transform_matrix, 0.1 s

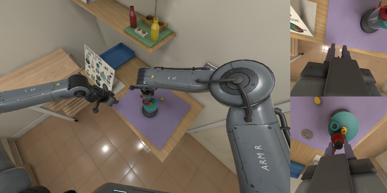R 498 36 1063, 0 0 -100, -99 -17 0, 34. L 455 247 1065, 26 -17 -95, -55 -83 0, 24. Base. Camera 221 8 1682, 43 6 -90, 13 -99 0
right matrix: 0.167 -0.986 0.003 0.498 -0.986 -0.167 -0.001 0.036 0.002 -0.002 -1.000 1.063; gripper: 0.034
left matrix: 0.792 -0.554 0.256 0.455 -0.526 -0.833 -0.174 0.247 0.310 0.003 -0.951 1.065; gripper: 0.024
base: 0.000 0.000 0.000

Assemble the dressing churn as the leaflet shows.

right matrix: 0.164 -0.986 0.003 0.498 -0.986 -0.164 -0.002 0.036 0.002 -0.003 -1.000 1.063; gripper: 0.018
